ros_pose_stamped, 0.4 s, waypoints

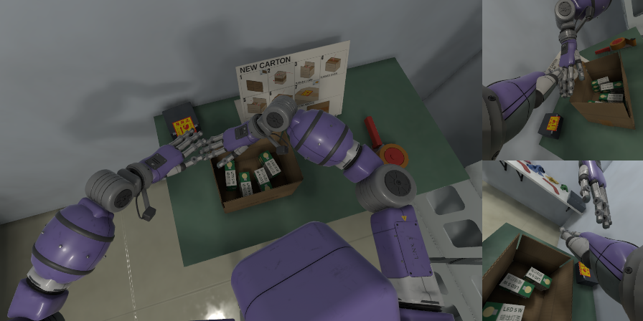R 534 118 244, 0 2 -100, -7 100 2, 31, tips 60 101 75, 27 144 97, 4 152 104, -18 143 100. L 475 271 303, 16 -13 -98, -75 63 -21, 30, tips 55 -104 74, 27 -144 97, 4 -154 102, -17 -146 96. Base. Camera 234 121 987, 35 -2 -94, -4 -100 0
right_pose: {position: {x: 0.5343, y: 0.1183, z: 0.2436}, orientation: {x: -0.036, y: 0.999, z: 0.010, w: 0.000}}
right_gripper: {position: 0.0313}
right_thumb: {thumb_x: 0.0598, thumb_y: 0.1015, thumb_z: 0.0751}
right_index: {index_x: 0.0266, index_y: 0.1436, index_z: 0.0972}
right_middle: {middle_x: 0.0039, middle_y: 0.1520, middle_z: 0.1038}
right_ring: {ring_x: -0.0177, ring_y: 0.1429, ring_z: 0.0995}
left_pose: {position: {x: 0.4747, y: 0.2707, z: 0.3028}, orientation: {x: -0.422, y: 0.901, z: -0.093, w: 0.045}}
left_gripper: {position: 0.0298}
left_thumb: {thumb_x: 0.0550, thumb_y: -0.1040, thumb_z: 0.0742}
left_index: {index_x: 0.0270, index_y: -0.1438, index_z: 0.0965}
left_middle: {middle_x: 0.0040, middle_y: -0.1538, middle_z: 0.1016}
left_ring: {ring_x: -0.0175, ring_y: -0.1464, ring_z: 0.0961}
base: {forward: 0.0000, left: 0.0000, turn_left: 0.000}

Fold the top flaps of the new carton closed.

right_pose: {position: {x: 0.5333, y: 0.0852, z: 0.2825}, orientation: {x: 0.021, y: 0.999, z: -0.027, w: -0.014}}
right_gripper: {position: 0.0279}
right_thumb: {thumb_x: 0.0553, thumb_y: 0.1042, thumb_z: 0.0745}
right_index: {index_x: 0.0263, index_y: 0.1415, index_z: 0.0985}
right_middle: {middle_x: 0.0039, middle_y: 0.1556, middle_z: 0.1003}
right_ring: {ring_x: -0.0178, ring_y: 0.1444, ring_z: 0.0976}
left_pose: {position: {x: 0.4544, y: 0.2884, z: 0.2914}, orientation: {x: -0.378, y: 0.922, z: -0.070, w: 0.034}}
left_gripper: {position: 0.0302}
left_thumb: {thumb_x: 0.0551, thumb_y: -0.1040, thumb_z: 0.0742}
left_index: {index_x: 0.0271, index_y: -0.1439, index_z: 0.0964}
left_middle: {middle_x: 0.0040, middle_y: -0.1539, middle_z: 0.1016}
left_ring: {ring_x: -0.0175, ring_y: -0.1470, ring_z: 0.0956}
base: {forward: 0.0001, left: 0.0000, turn_left: 0.000}
